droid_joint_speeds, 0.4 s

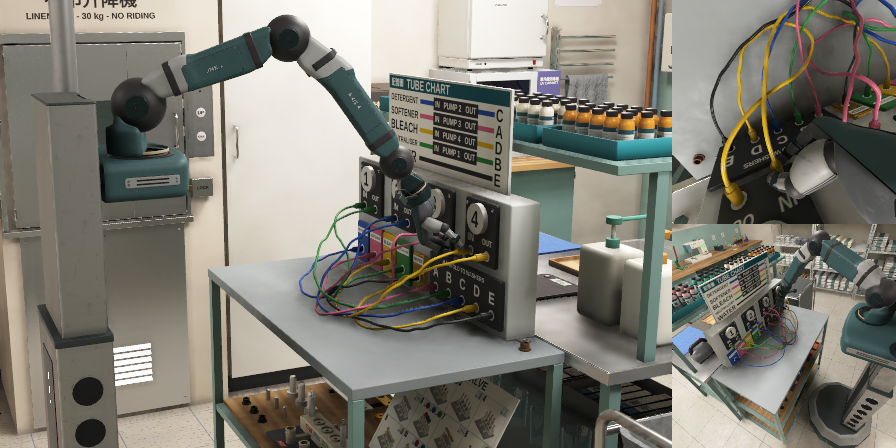R joints 18 60 84 3 -132, 701 -240 178, 60 -66 -46, 5 60 -79, 6, tips 16 32 124, 15 62 126, 7 45 62. Torso joints 880. Camera -392 -2022 707, 40 89 -22, 91 -41 0

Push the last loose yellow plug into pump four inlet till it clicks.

[0.02, -0.05, 0.07, 0.05, -0.10, 0.89, -0.003, -0.004, 0.000, -0.002, 0.003, -0.001, -0.002, -0.003, 0.019, 0.000]
